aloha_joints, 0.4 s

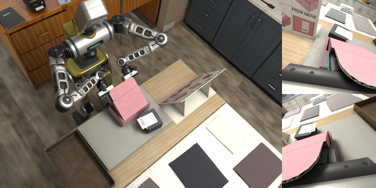R joints 83 28 -114 135 -165 99 118, 403 -81 132, 82 0 -58, -5 -100 -6, 2. L joints 91 33 -123 139 -165 94 124, 401 114 133, 82 0 -57, 5 -100 7, 3. Torso joints 468. Base. Camera 995 -516 1546, -33 38 -86, 64 76 9
[1.585, 0.567, -2.143, 2.429, -2.882, 1.642, 2.169, 0.03, 1.443, 0.490, -1.982, 2.362, -2.871, 1.728, 2.065, 0.02, 0.468, 0.000, 0.000, 0.000]

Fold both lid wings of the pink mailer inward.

[1.839, 0.199, -2.550, 2.406, -2.857, 1.646, 2.656, 0.04, 1.682, 0.235, -2.346, 2.335, -2.851, 1.724, 2.462, 0.04, 0.467, 0.000, 0.000, 0.000]
